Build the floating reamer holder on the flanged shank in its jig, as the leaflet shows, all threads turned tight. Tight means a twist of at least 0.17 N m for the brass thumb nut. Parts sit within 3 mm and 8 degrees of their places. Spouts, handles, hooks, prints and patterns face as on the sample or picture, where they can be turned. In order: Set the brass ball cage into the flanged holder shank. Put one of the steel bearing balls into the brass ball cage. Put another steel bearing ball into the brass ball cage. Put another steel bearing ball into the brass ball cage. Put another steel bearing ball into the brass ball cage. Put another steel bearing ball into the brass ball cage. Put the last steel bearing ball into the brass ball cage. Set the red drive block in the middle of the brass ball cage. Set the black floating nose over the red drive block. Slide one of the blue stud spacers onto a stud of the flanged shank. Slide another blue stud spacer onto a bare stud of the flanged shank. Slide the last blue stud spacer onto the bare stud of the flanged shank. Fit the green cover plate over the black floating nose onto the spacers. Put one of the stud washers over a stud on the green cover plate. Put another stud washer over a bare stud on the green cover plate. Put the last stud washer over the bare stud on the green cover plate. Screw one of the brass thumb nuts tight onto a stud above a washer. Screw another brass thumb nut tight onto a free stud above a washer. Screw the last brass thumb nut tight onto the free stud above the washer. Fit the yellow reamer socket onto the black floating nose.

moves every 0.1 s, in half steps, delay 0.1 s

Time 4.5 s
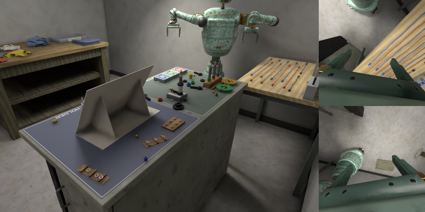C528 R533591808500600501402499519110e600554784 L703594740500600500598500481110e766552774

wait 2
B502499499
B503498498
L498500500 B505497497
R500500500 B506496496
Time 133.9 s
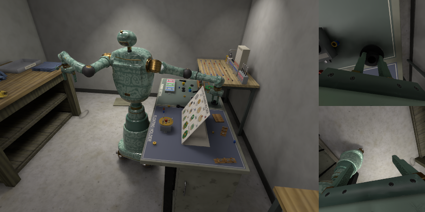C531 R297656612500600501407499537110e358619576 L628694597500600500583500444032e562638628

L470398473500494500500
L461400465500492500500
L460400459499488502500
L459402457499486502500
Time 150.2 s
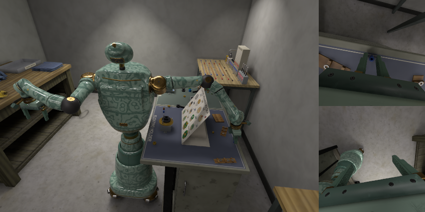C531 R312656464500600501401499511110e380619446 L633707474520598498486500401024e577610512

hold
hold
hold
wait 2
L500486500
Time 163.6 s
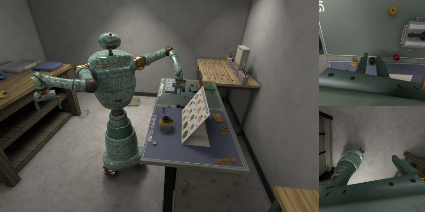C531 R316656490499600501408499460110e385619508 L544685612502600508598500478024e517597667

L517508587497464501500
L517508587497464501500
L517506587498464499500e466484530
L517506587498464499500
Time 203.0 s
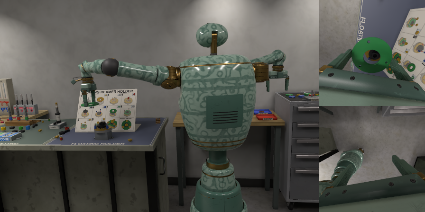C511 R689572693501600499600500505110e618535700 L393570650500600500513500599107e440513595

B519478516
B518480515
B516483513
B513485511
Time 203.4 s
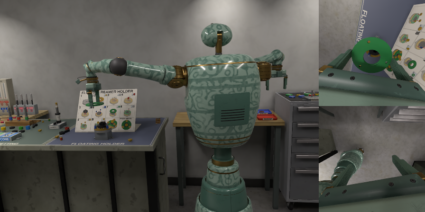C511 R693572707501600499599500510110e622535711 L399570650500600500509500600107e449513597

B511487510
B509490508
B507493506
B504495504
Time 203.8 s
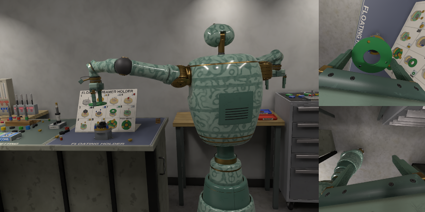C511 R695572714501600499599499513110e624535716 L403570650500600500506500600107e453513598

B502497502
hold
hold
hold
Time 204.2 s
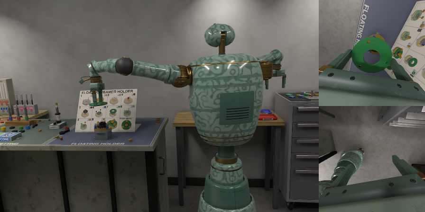C511 R695572715501600499599499513110e624535717 L403570650500600500506500600107e454513598

L502498501
L509506501
L519516504
L530530508
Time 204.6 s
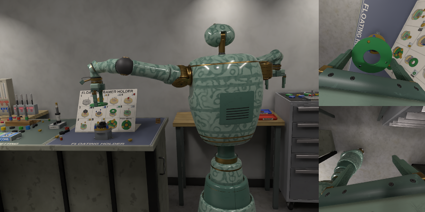C511 R695572715501600499599499513110e624535717 L405572650500600500506500600107e454513597

L541544512500498500500
L553558517
L557566517
L546566513
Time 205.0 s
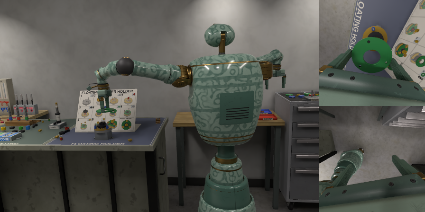C511 R695572715501600499599499513110e624535717 L415585654500600500505500600107e455514595

L528560507
L514544504500498500500
L504528500
L501512498500500500500
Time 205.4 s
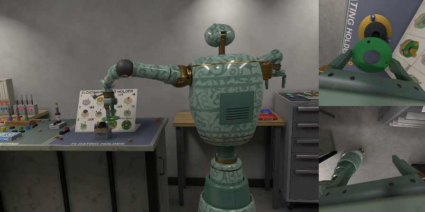C511 R695572715501600499599499513110e624535717 L419596655500600500504500600107e454516596

hold
hold
L493496500
L482496499
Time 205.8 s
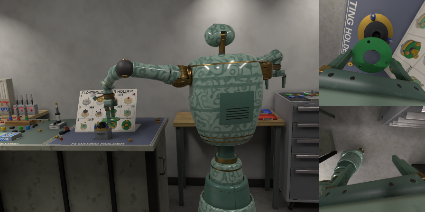C511 R695572715501600499599499513110e624535717 L419596655500600500504500600107e454516597

L468498500500498500500
L458498501
L454498499500498500500
L456500500
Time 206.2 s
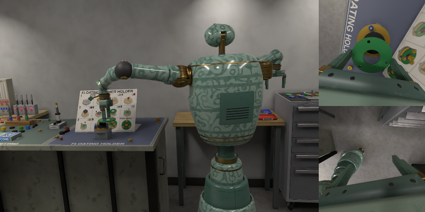C511 R695572715501600499599499513110e624535717 L410597655501600500503500600107e452519601

L469502498
L484504500
L496502500
hold
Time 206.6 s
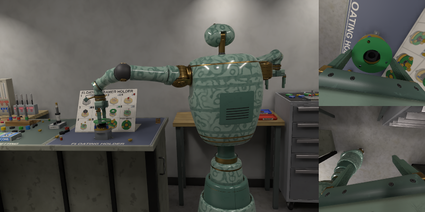C511 R695572715501600499599499513110e624535717 L405598655500600500503500600107e451521603

hold
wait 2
L501500498
L499504497
L498506499
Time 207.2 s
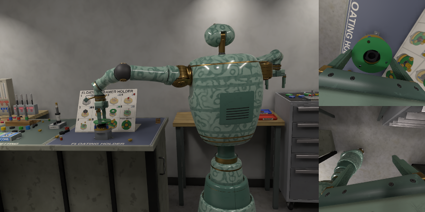C511 R695572715501600499599499513110e624535717 L405599655500600500503500600107e451521603

L500508500
L503510499
L501512498
L501512498
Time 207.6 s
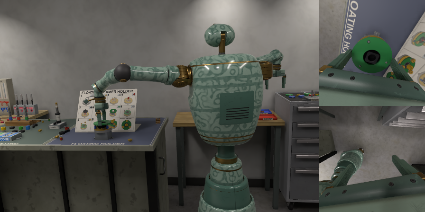C511 R695572715501600499599499513110e624535717 L405601655500600500503500600107e450522604

L500508500
L502502501
L502498501500498500500
L501498498
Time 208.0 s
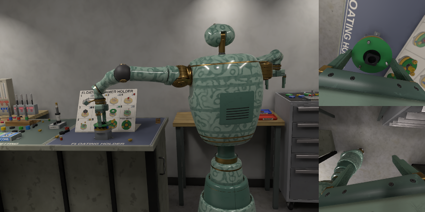C511 R695572715501600499599499513110e624535717 L405603655500600500503500600107e450522604

hold
L501500498500500500510
hold
L500498500
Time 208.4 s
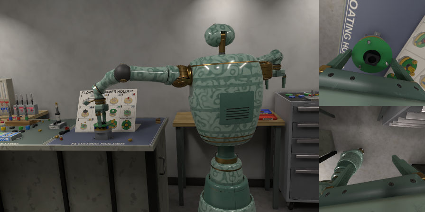C511 R695572715501600499599499513110e624535717 L405603655500600500502500600110e450522604

L500488500
L502474501
L504454500
L511440502500504500491
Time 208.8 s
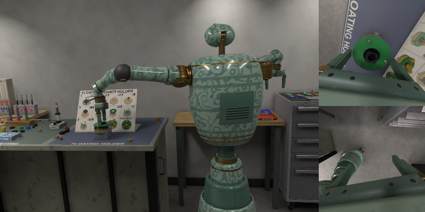C511 R695572715501600499599499513110e624535717 L406597655500600500502500600110e451521603

L541454512500518500500e511484476
L576476525500530500487e511486476
L588482535500534500500e508490482
L590478540500536500493e504492493
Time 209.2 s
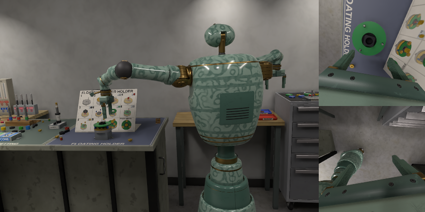C511 R695572715501600499599499513110e624535717 L419590660499600500521500598093e453517598

L590474545501538498500e500500500
L588474548499538497493e496502511
L587472553499536497500e491508520
L589474554499536497493
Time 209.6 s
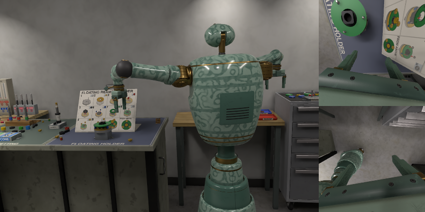C511 R695572715501600499599499513110e624535717 L438584670500600500547500588079e452518600

L587476557501536498500
L585480556500536500492
L583486560500536500500
L582494561499536497492
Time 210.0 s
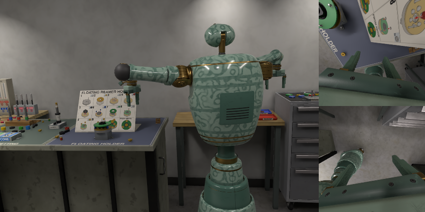C511 R695572715501600499599499513110e624535717 L454580681499600500567501574064e450521607

L580504565499536497500
L577514567501536498492
L570526570501536498500
L565536572500536500493
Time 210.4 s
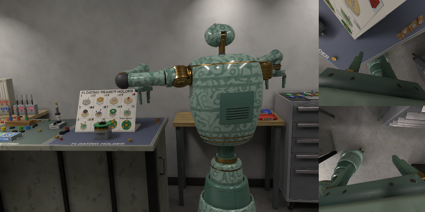C511 R695572715501600499599499513110e624535717 L473582697500600500586500550048e447538630

L558546572500536500500
L548554574502534501493e527556582
L538562575503534499500
L531566575501534498492
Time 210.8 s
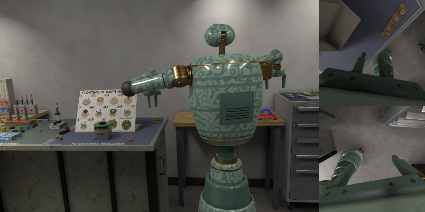C511 R695572715501600499599499513110e624535717 L484594714500600500597500526034e453552650

L523568576500532500500
L517570574502532501500
L509570561502526501500
L504568541502516501500
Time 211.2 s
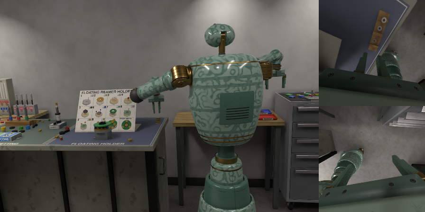C511 R695572715501600499599499513110e624535717 L488607728500600499600500505026e461561660

L500554521504508500500
L497536505
L497516498502500501500
hold
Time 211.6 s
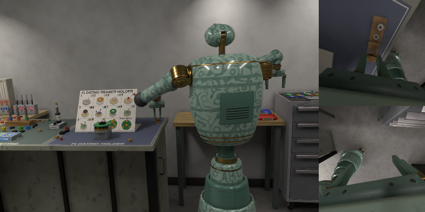C511 R695572715501600499599499513110e624535717 L489618732500600500600500499026e467569663

L498500499
hold
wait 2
L499506502
L499514506
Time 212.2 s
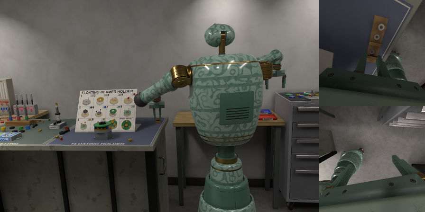C511 R695572715501600499599499513110e624535717 L488618732500600500600500499026e467569663

L499522506
L497524505
L499520502
L500512500
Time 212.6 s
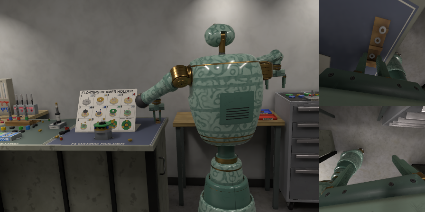C511 R695572715501600499599499513110e624535717 L488623733500600500600500499026e469571664

L500506500
hold
hold
L500504500500500500474
hold
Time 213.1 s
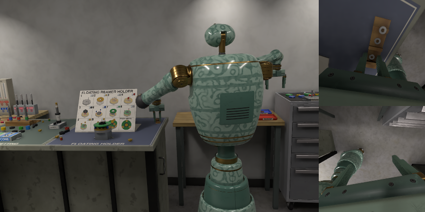C511 R695572715501600499599499513110e624535717 L488623733500600500600500499026e469572664

hold
hold
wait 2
L498490499
L498472499
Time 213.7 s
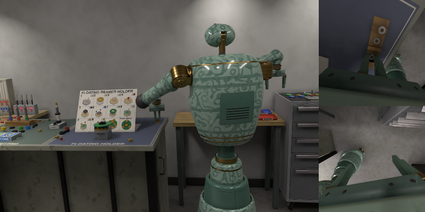C511 R695572715501600499599499513110e624535717 L488623734500600500600500499015e469572664

L499442497500498500500
L503420490
L506410469500492500500
L508408449498486499500
